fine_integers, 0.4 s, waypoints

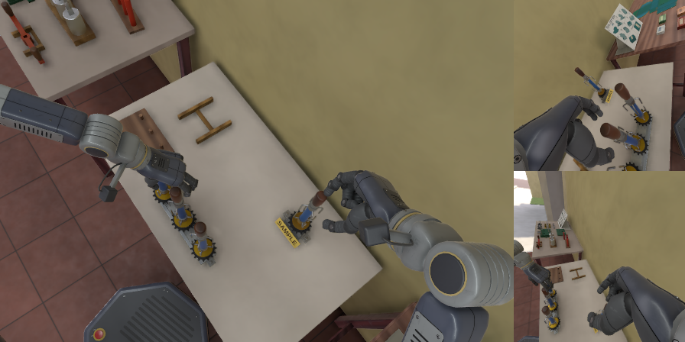R 476 -212 1391, -21 37 -90, 87 49 0, 24, tips 15 20 124, 15 74 125, 7 43 74, -10 40 66, -22 39 60. L 407 104 1086, 0 0 -100, -50 86 0, 60, tips 15 -9 124, 24 -84 126, 7 -85 126, -10 -40 62, -22 -39 57. Base. Camera 232 -172 1946, 37 15 -92, 59 -80 10
47571,-21156,139136,-13839,-23670,-3129,2353,1464,1994,12417,1518,7390,12514,659,4304,7359,-979,4011,6572,-2169,3937,5955,40748,10408,108631,-8180,30328,33,6044,1545,-900,12440,2353,-8433,12571,651,-8454,12555,-1018,-4035,6247,-2160,-3930,5695,0,0,0

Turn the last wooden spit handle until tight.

47549,-21119,139152,-13845,-23673,-3114,2372,1477,1990,12418,1514,7293,12513,623,4351,7339,-984,4007,6560,-2122,3935,5891,37988,15929,110205,-8192,30339,39,6080,1550,-859,12438,2346,-8481,12568,647,-8485,12558,-1023,-4030,6553,-2071,-3955,5971,4,-24,-3
